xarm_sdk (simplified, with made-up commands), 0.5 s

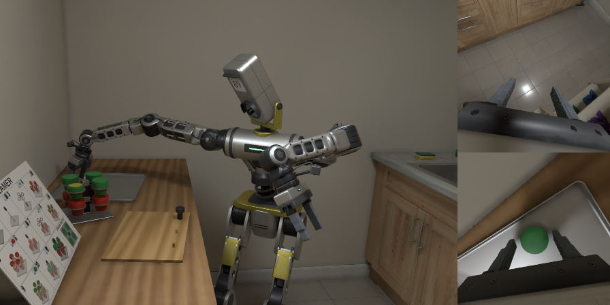R 192 -840 29, 4 -34 -94, -99 -11 0, 74. L 572 298 179, 11 58 -81, 98 -19 0, 72. Base. Camera 1516 439 607, -90 -36 -24, -38 92 4
right.set_servo_cartesian([192.4, -839.7, 28.7, 180.0, -20.0, -83.7])
right.set_gripper_position(573)
left.set_servo_cartesian([571.9, 298.2, 178.6, -179.9, -36.0, 78.9])
left.set_gripper_position(555)
base.move(0.0, 0.0, 0.0)

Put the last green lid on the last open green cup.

right.set_servo_cartesian([192.4, -839.5, 22.5, 179.9, -20.0, -83.7])
right.set_gripper_position(426)
left.set_servo_cartesian([571.9, 298.4, 178.6, -179.9, -36.0, 78.9])
